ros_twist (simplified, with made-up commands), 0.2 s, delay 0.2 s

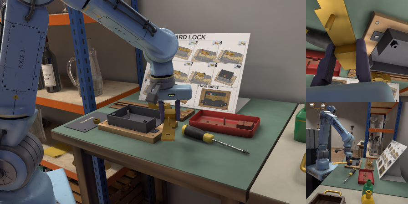R 458 -28 82, 0 1 -100, -85 53 0, 32. Base. Camera 124 -684 375, 40 86 -32, 90 -44 -7

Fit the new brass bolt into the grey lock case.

twist: {linear: {x: 0.019, y: 0.085, z: 0.000}, angular: {x: 0.01, y: 0.00, z: -1.65}}
gripper: {position: 0.001}
cmd_vel: {linear: {x: 0.000, y: 0.000}, angular: {z: 0.00}}
